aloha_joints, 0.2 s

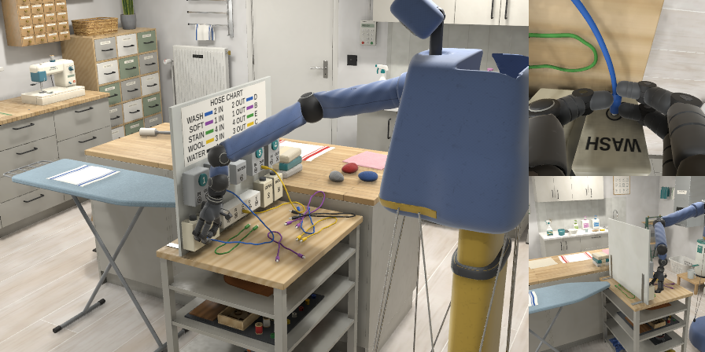R joints 77 9 -103 69 -63 -20 58, 907 74 76, 27 1 -96, -1 100 0, 4, tips 0 -16 159, 15 8 162, -15 13 161. Torso joints 893. Base. Camera -516 1993 1134, 49 -81 -32, -86 -51 -2
[1.347, 0.153, -1.803, 1.203, -1.094, -0.351, 1.013, 0.03, 0.000, -0.016, 0.159, 0.015, 0.008, 0.162, -0.015, 0.013, 0.161, 0.893, 0.000, 0.000, 0.000]

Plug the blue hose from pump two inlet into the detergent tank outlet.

[1.348, 0.146, -1.802, 1.180, -1.091, -0.341, 0.998, 0.00, 0.000, -0.001, 0.150, 0.015, -0.006, 0.153, -0.015, 0.000, 0.154, 0.893, 0.000, 0.000, 0.000]
